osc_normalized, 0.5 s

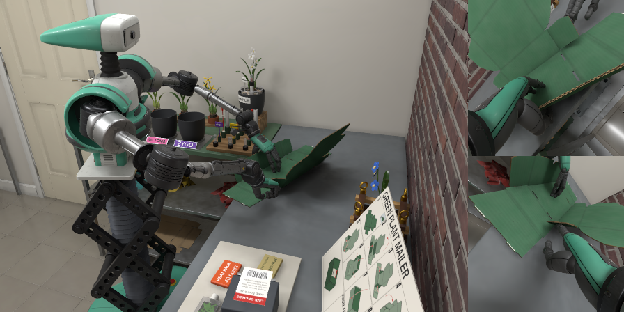R 512 -119 864, 11 -12 -99, 51 86 -5, 57, tips 33 78 95, 27 146 93, 4 154 102, -9 37 60, -22 37 55. L 533 179 864, 0 1 -100, -77 64 0, 68, tips 16 -29 116, 21 -106 124, 5 -118 123, -12 -107 122, -28 -104 102. Base. Camera 410 -1271 1650, 0 89 -45, 100 -2 -4

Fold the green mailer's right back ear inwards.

[-0.167, 0.307, 0.087, 0.094, 0.110, -0.468, -0.10, 0.000, 0.000, 0.000, -0.009, -0.063, 0.090, 0.000, 0.000, 0.000, 0.000, 0.000, 0.000, 0.000, 0.000, 0.000, 0.000, 0.000, 0.000, 0.000, 0.000, 0.000, -0.11, 0.000, 0.000, 0.000, 0.000, 0.000, 0.000, 0.000, 0.000, 0.000, 0.000, 0.000, 0.000, 0.000, 0.000, 0.000, 0.000, 0.000, 0.000]
